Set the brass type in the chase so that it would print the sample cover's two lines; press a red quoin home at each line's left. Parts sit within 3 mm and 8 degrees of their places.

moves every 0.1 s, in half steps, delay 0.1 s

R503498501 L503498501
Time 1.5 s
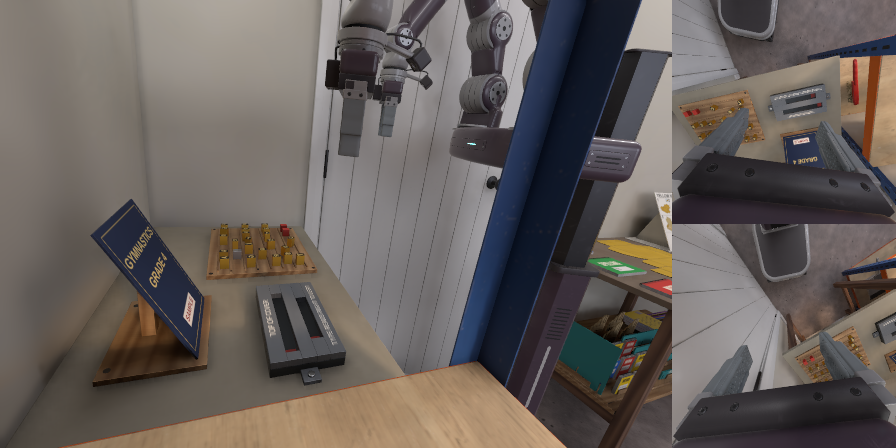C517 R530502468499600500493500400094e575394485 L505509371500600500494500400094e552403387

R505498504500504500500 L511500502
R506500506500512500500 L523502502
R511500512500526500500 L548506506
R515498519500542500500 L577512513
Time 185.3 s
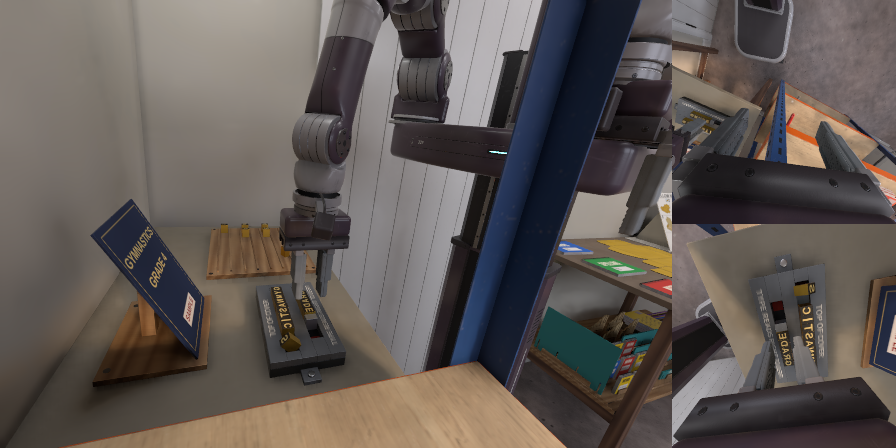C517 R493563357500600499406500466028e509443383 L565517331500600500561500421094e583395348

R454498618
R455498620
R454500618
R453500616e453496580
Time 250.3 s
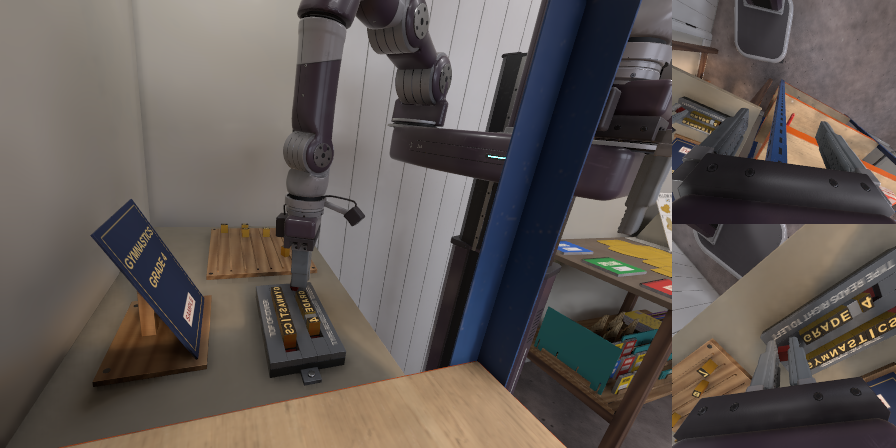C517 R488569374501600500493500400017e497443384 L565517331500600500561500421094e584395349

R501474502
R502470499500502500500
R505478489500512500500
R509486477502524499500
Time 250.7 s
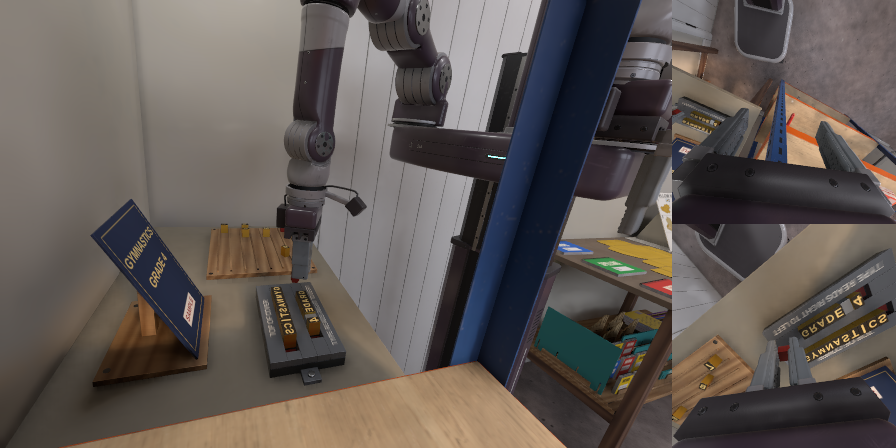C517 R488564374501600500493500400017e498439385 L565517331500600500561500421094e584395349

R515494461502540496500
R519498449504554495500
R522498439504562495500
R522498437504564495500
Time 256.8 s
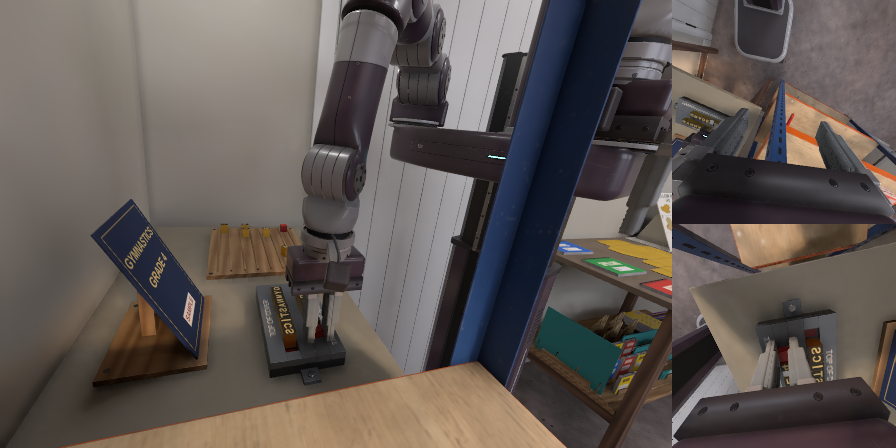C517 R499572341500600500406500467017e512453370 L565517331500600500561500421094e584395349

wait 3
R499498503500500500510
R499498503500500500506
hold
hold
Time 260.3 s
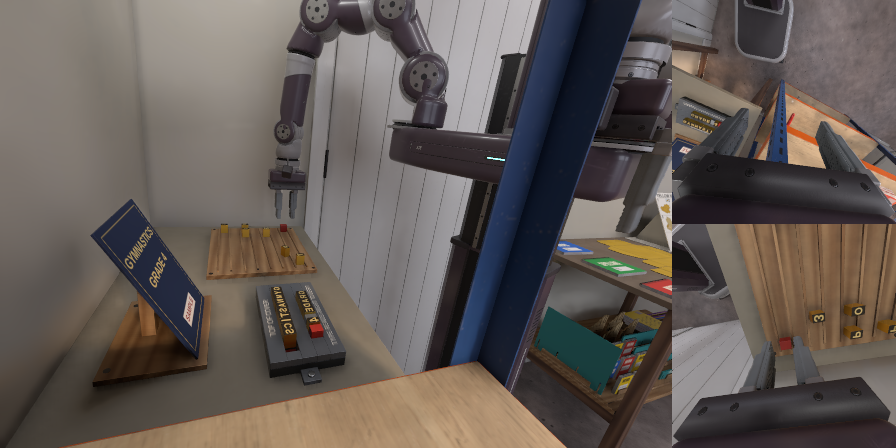C517 R467565458500600499406500467028e484440454 L564517332500600500561500421094e583395349

hold
hold
hold
hold
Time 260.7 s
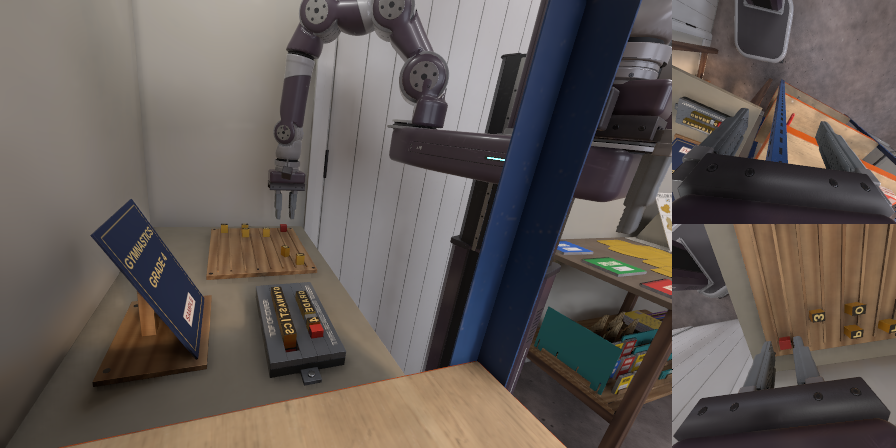C517 R467565458500600500406500467028e483441454 L564517332500600500561500421094e583395349

R503498498
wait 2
R502498499
hold
R502500499
R500510500500502500500
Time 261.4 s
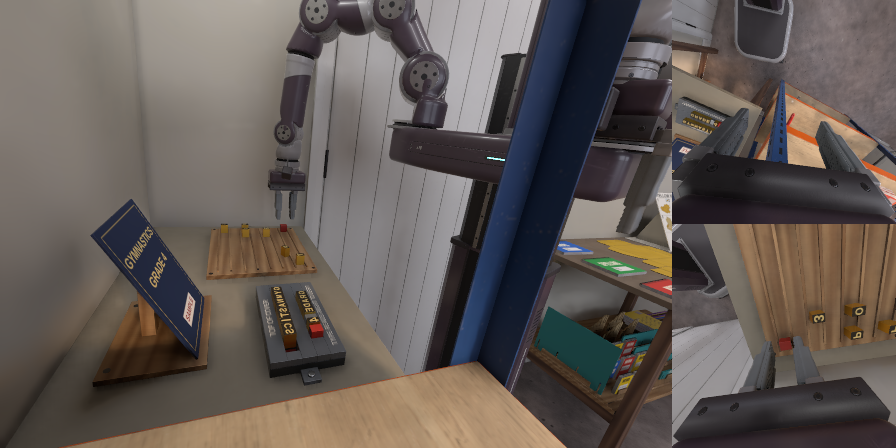C517 R467565457500600500406500467028e483441454 L564517332500600500561500421094e583395349

R499520503500504500500
R501526502
R500524500
R502518499
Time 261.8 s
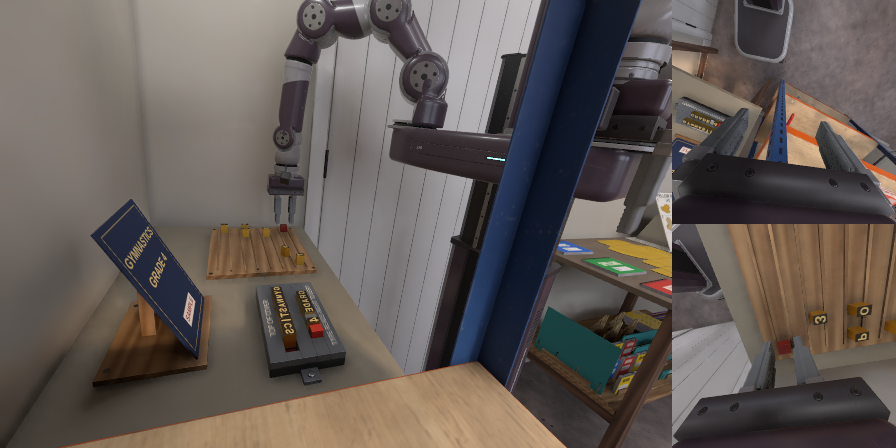C517 R466570458501600500405500468028e482444454 L564517331500600500561500421094e583395349

R503512501
R503506501
R503502501
R502500499
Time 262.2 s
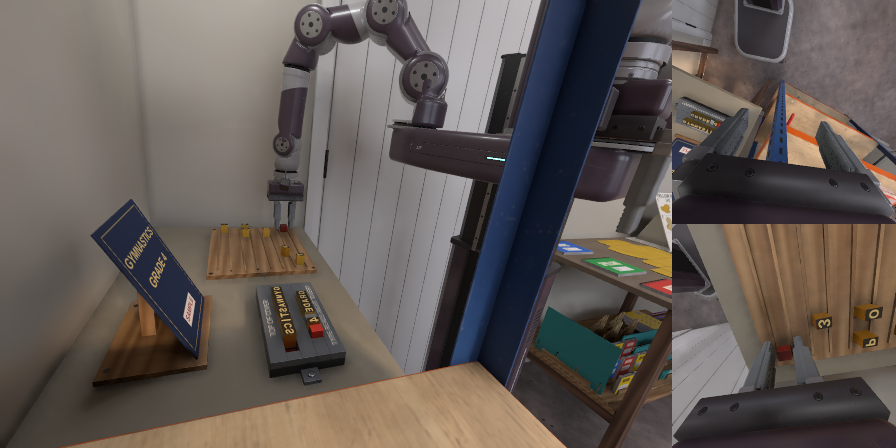C517 R466573458500600500405500468028e481448455 L564517331500600500561500421094e583395349

hold
hold
R503498501500500500481
hold
hold
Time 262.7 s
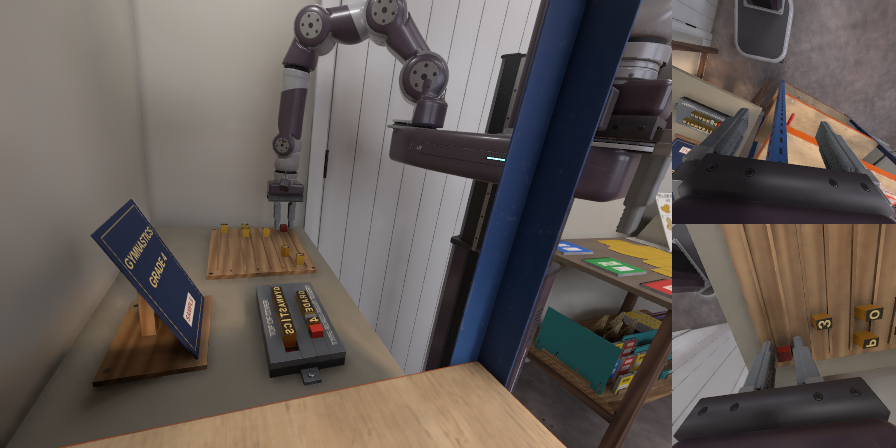C517 R466573458500600500405500468022e481448454 L564517331500600500561500421094e583395349

hold
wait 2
R502486499
R502472499
R503462498
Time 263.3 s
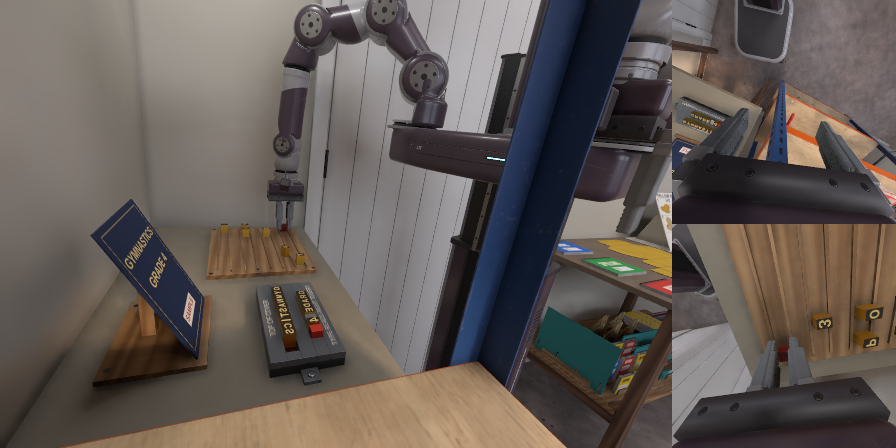C517 R466572458500600500405500468017e481447454 L564517332500600500561500421094e583395349

R504456495
R507464478
R511478459502500499500
R516490431
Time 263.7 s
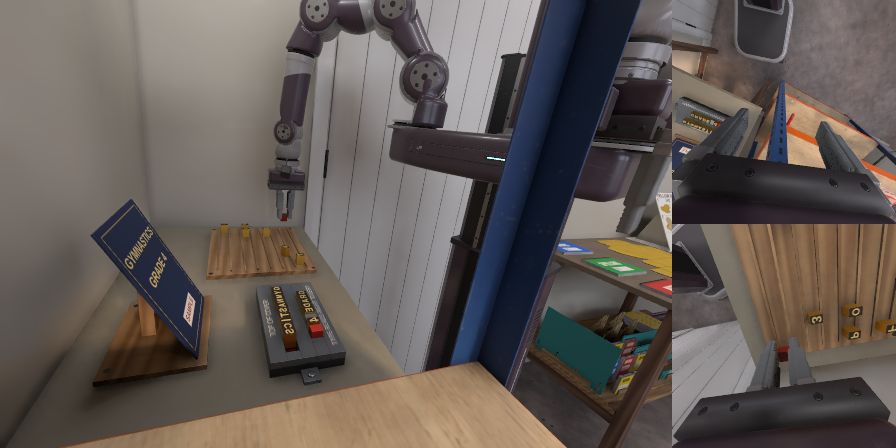C517 R467564455500600500405500468017e484439452 L565517332500600500561500421094e583395349

R521496406501500497500
R524498389499498496500
R527498383499498496500
R529498382501500497500
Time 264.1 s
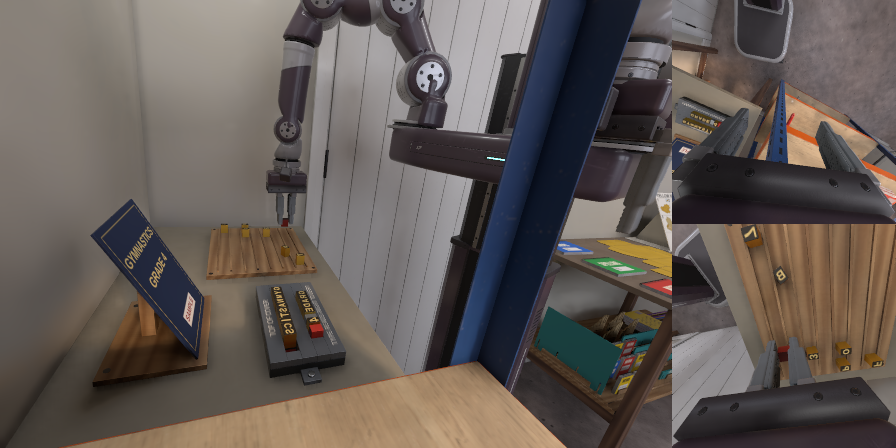C517 R470563436502600501405502468017e484438436 L564517331500600500561500421094e583395349

R527498383501500497500
R527500383
R529500382498500497500
R526498381497500495500
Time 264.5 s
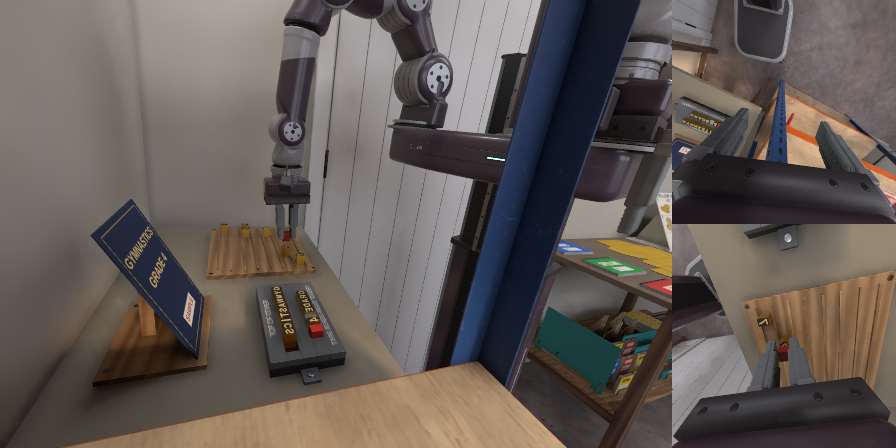C517 R476563410504600503405505468017e489438415 L564517331500600500561500421094e583395349

R526498381498500494500
R526498381
R526500381498500497500
R526500381498500497500
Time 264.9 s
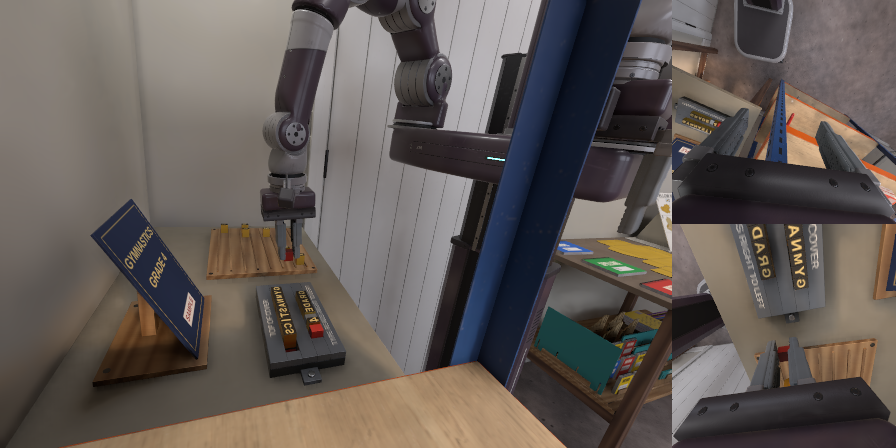C517 R482563381507600504406508468017e498442394 L565517331500600500561500421094e583395349

R524498382498498497500
R523498381499498496500
R526500381
R524500389498500497500
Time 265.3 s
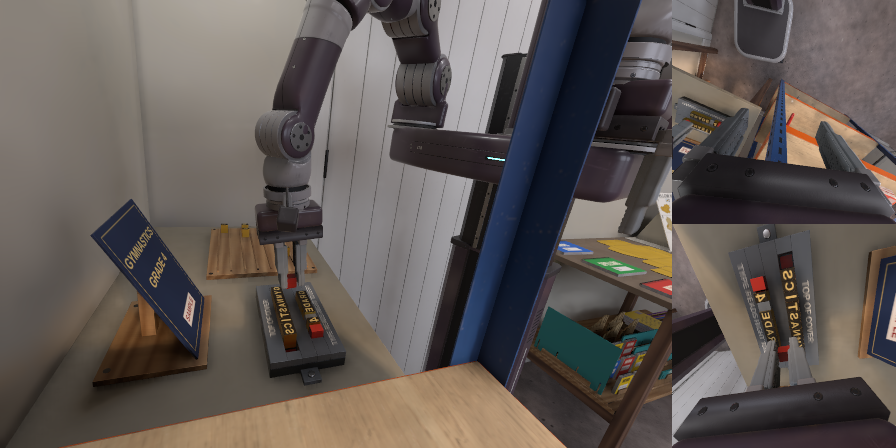C517 R486563358509599504406510467017e503447385 L565517331500600500561500421094e583395349

R521500399498500497500
R516506424
R511512452
R505510475
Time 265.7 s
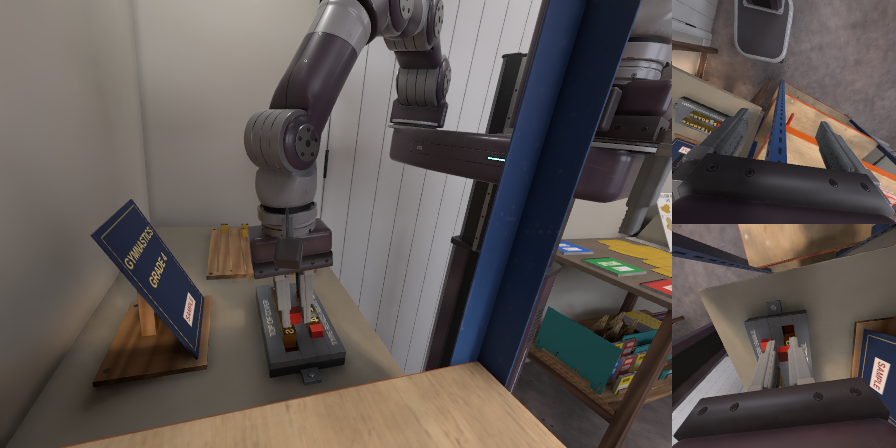C517 R491563336511599505406512467017e508457376 L565517331500600500561500421094e583395349

R502508492
R501504502499500498500
hold
hold
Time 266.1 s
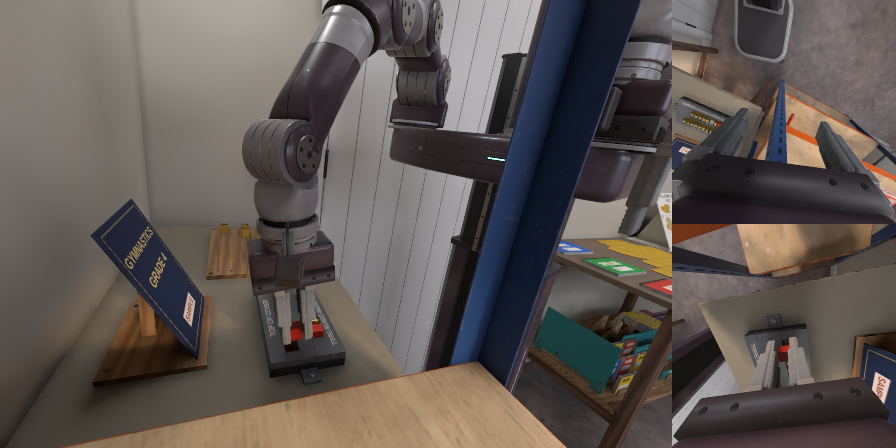C517 R492566333512599504407512467017e509460374 L565517331500600500561500421094e583395349

hold
hold
hold
R498498504
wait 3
